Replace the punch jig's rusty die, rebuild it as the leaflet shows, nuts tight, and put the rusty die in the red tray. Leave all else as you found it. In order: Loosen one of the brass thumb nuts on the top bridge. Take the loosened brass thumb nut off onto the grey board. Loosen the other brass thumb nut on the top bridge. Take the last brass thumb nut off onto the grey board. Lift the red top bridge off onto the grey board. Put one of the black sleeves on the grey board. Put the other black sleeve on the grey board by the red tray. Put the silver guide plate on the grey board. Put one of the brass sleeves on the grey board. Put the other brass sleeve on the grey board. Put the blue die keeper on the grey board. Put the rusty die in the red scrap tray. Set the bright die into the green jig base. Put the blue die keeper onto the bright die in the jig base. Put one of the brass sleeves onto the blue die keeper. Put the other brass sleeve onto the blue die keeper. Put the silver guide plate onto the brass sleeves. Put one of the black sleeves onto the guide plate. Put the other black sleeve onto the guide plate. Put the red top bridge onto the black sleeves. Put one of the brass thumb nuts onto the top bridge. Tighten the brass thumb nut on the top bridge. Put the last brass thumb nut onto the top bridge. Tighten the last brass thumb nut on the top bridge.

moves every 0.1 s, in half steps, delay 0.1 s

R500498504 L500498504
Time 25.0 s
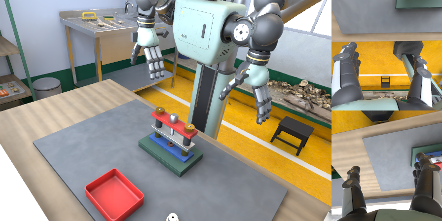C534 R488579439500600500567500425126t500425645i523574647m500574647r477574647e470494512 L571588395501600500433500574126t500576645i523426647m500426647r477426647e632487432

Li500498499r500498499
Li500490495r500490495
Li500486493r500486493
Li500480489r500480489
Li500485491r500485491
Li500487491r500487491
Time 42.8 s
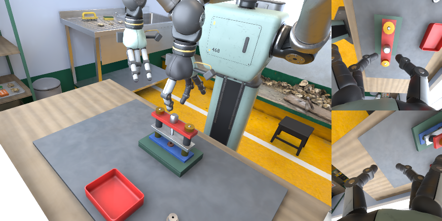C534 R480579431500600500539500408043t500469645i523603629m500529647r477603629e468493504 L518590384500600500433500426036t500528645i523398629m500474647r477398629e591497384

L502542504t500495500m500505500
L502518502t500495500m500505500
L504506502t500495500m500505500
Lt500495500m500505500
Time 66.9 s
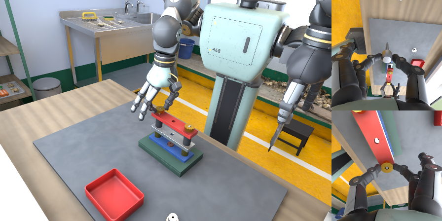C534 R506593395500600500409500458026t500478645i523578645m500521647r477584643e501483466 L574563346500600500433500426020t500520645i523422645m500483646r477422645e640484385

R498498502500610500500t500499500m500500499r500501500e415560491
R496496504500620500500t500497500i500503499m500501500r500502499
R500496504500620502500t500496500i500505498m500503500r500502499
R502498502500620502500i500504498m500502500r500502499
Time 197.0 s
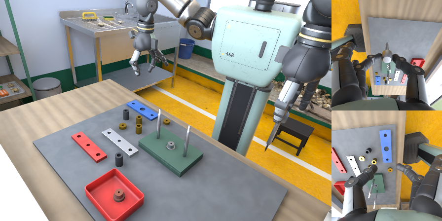C534 R488589446500600500569500573041t500469645i523602630m500528646r477602629e471506516 L572563347500600499432499427020t500521645i523422645m500483646r477422645e643484376

R502590500t500504499i500499500m500495499r500500501e481530477
R504588502t500499500i500502498m500504501r500501499
R504574502e479540477
R504554500i500504496e479542483
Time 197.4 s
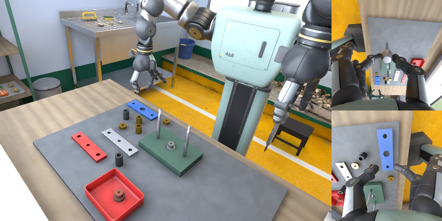C534 R488609446500600500569500573035t500472644i523599633m500525646r477602630e467513511 L572563346500600499432499427020t500521645i523422645m500483646r477422645e643484376

R502528500t500499501i500504496
hold
R502498502
hold
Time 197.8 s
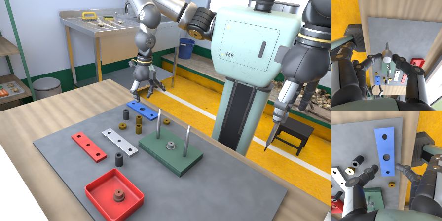C534 R488614445500600500569500573039t500471645i523599632m500527646r477602629e466516510 L572563347500600499432500427020t500521645i523422645m500483646r477422645e643484376

R502502502
R500526502
R498550502
R500554502500498500500e483542485
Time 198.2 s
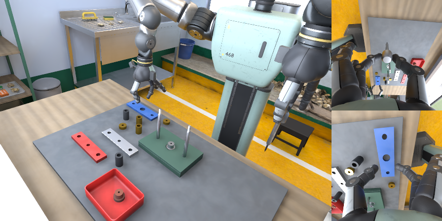C534 R488618446500600500569500573039t500471645i523599632m500527646r477602629e464519509 L572563347500600499432499427020t500521645i523422645m500483646r477422645e643484376

R502544502
R502524502
hold
hold
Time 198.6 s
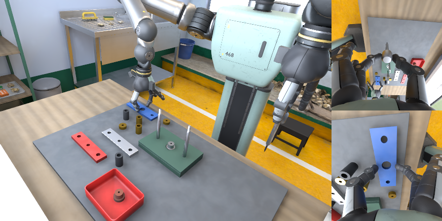C534 R487626446500600500568500573039t500471645i523599632m500527646r477602629e463524507 L572563347500600499432500427020t500521645i523422645m500483646r477422645e643484376

hold
Rt500502500i500503497m500499500
R500498500500502500500t500505500m500496500
Rt500505500
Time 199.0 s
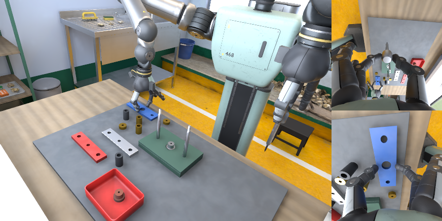C534 R487626446500600500568500573037t500472645i523599632m500527646r477602629e463524507 L572563347500600499432500427020t500521645i523422645m500483646r477422645e643484376

R502498502500500500500t500505500m500496500
Rt500505500m500501500
Rt500505500m500501500
Rt500505500
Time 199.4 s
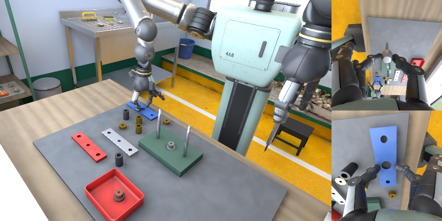C534 R487626445500600500568500573031t500478645i523599633m500526647r477602629e463524508 L572563346500600499432500427020t500521645i523422645m500483646r477422645e643484376

Rt500501500m500498500
Rt500506498i500503498m500490498r500498502
Rt500512495i500499500m500481494r500494505
Rt500519492i500496503m500472489
R502502502t500528486i500494505m500459478r500494505
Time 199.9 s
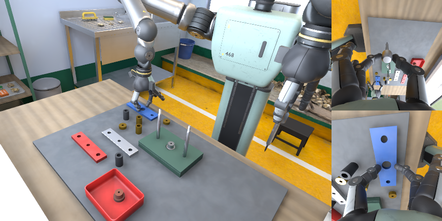C534 R487626446500600500568500573030t500478645i523598633m500525647r477598633e463524508 L572563347500600499432500427020t500521645i523422645m500483646r477422645e643484376

Rt500532483i500494505m500453473r500494505
R502504502t500533483i500493505r500494505
Rr500493505
Ri500496503
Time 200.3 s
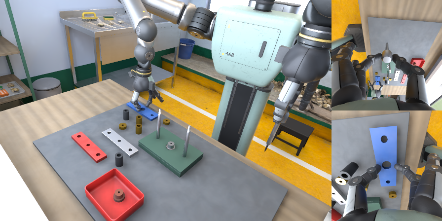C534 R487626446500600500568500573030t500478645i523590639m500526647r477592638e463524508 L572563347500600499432499427020t500521645i523422645m500483646r477422645e643484376

Ri500495503m500453472
Rr500498501
Ri500498501r500497502
Ri500498501
hold
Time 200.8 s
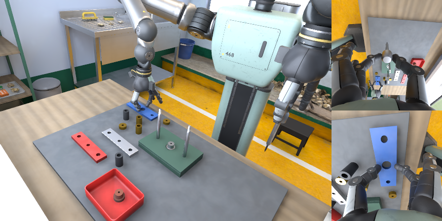C534 R487626446500600500568500573030t500478645i523586642m500526647r477587641e463524508 L572563347500600499432500427020t500521645i523422645m500483646r477422645e643484376

R502502502
R502496502i500497501r500500499
R502488502
R502476502i500497501r500499500
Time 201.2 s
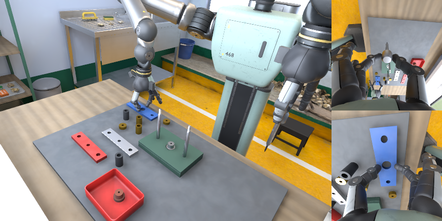C534 R487625446500600500568500573030t500478645i523582643m500526647r477585642e463524508 L572563346500600500432500427020t500521645i523422645m500483646r477422645e643484376

R502464500i500496502r500495502
R504446496i500496502r500494503
R506428492
R509422485r500496502
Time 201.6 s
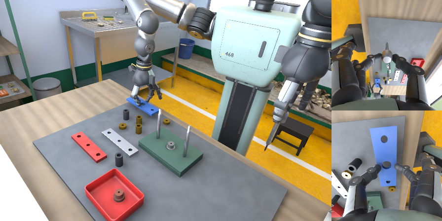C534 R488615445500600500568500573030t500478645i523579645m500526647r477581644e464520510 L572562347500600499432500427020t500521645i523422645m500483646r477422645e643484376

R513424479e515458487
R516428471e519454475
R520434465e518456467
R524440457e518458459
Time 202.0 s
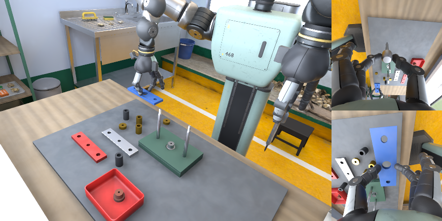C534 R491599438500600500568500573030t500478645i523578645m500526647r477578645e467511506 L572562346500600499432500427020t500521645i523422645m500483646r477422645e643484376

R525444453e525452453
R527450446e535444448
R531456442e535452444
R531464442e529466440
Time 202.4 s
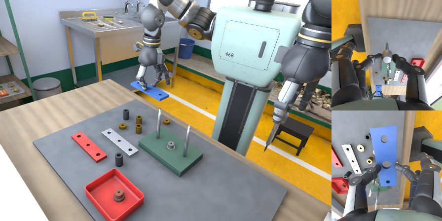C534 R496590427500600500568500573030t500478645i523578645m500525647r477578645e474500496 L572563346500600499432500427020t500521645i523422645m500483646r477422645e643484376

R533470440e527476436
R533474438e528480434
R533478438e530484434
R535482436e530488434
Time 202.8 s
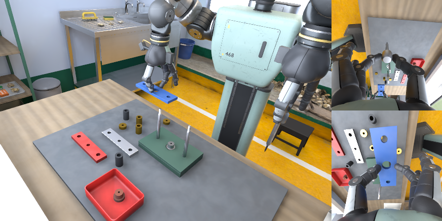C534 R504585411500600500568500573030t500478645i523578645m500526647r477578645e480496482 L572563346500600499432500427020t500521645i523422645m500483646r477422645e643484376

R534486434e532492432
R533490436e534496434
R534492434e538498434
R534496434e538502434
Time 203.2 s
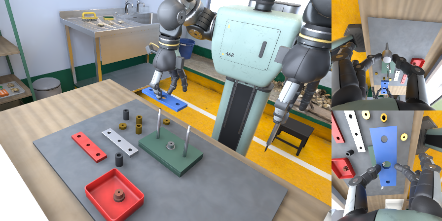C534 R511584397500600500568500573030t500478645i523578645m500526647r477578645e487494468 L572563346500600499432500427020t500521645i523422645m500483646r477422645e643484376

R533500436e539506436
R531506444e537510442
R526508457500498500500e529512452
R515504475e516508471
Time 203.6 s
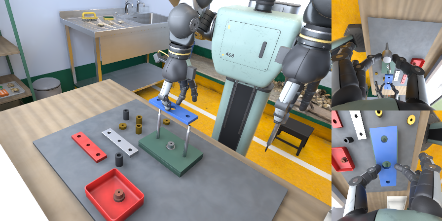C534 R516586385500600501568499574030t500478645i523578645m500525647r477578645e495496456 L572563346500600500432500427020t500521645i523422645m500483646r477422645e643484376

R504498494498500500500e505502490
hold
hold
hold
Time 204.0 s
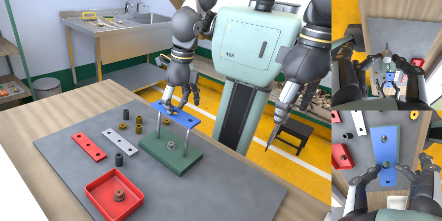C534 R516586385500600500568500573030t500478645i523578645m500526647r477578645e495496455 L572563346500600499432499427020t500521645i523422645m500483646r477422645e643484376

hold
hold
R498496504
hold
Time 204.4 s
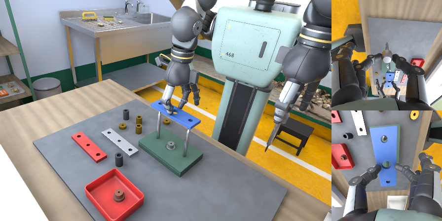C534 R516586385500600500568500573030t500478645i523578645m500526647r477578645e495496455 L572563346500600500432500427020t500521645i523422645m500483646r477422645e643484376

hold
hold
hold
R504508502
R506522500502500502500
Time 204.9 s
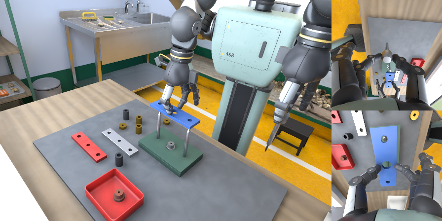C534 R516586385500600500568500573030t500478645i523578645m500526647r477578645e495497455 L572563346500600500432500427020t500521645i523422645m500483646r477422645e643484376

R506534500
R502538502
R502542504
R500542504
